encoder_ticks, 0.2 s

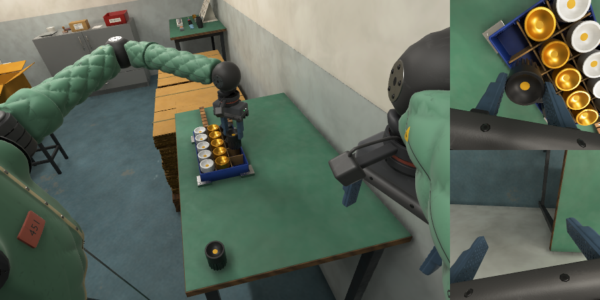R joints 112 67 -93 115 -75 102 -131, 653 -379 319, 0 0 -100, 0 100 0, 110. L joints 98 50 -98 115 94 -86 94, 701 198 132, 0 0 -100, -49 87 0, 49. Torso joints 581. Base. Camera 396 -490 638, 29 74 -61, 89 -44 -12
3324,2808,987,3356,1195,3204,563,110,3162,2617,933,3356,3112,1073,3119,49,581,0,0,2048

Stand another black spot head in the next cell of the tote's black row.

3324,2808,987,3356,1194,3204,563,110,3160,2623,933,3356,3109,1072,3113,39,581,0,0,2048
